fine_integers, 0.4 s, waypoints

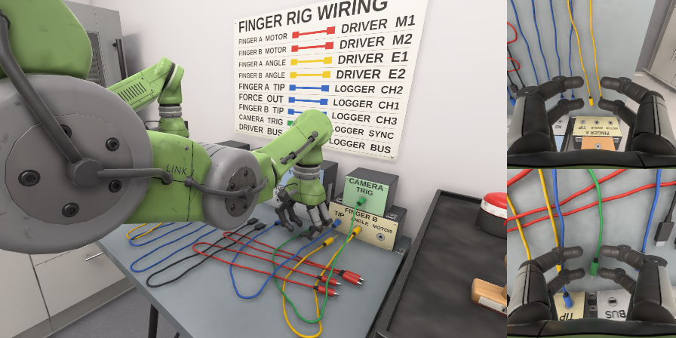R 581 -144 21, 0 0 -100, 8 100 0, 20, tips 18 -18 130, 18 18 130, -18 18 130, -18 -18 130. L 473 216 132, 0 0 -100, 0 100 0, 20, tips 18 18 131, 18 -18 131, -18 -18 131, -18 18 131. Base. Camera 86 -402 370, 73 61 -32, 65 -76 1
58109,-14353,2112,1233,31381,-7,2042,1817,-1795,13016,1842,1847,13043,-1842,1812,13032,-1842,-1784,13027,47304,21637,13186,4,31390,-63,2045,1843,1839,13089,1842,-1806,13066,-1842,-1809,13066,-1842,1808,13067,0,0,0

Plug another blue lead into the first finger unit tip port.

55672,-16699,11895,928,31436,-14,2008,1816,-1800,13016,1842,1861,13032,-1842,1868,13041,-1842,-1855,13026,50319,13092,8821,160,31417,494,2055,1843,1834,13097,1842,-1757,13060,-1842,-1758,13060,-1842,1756,13060,16,3,2
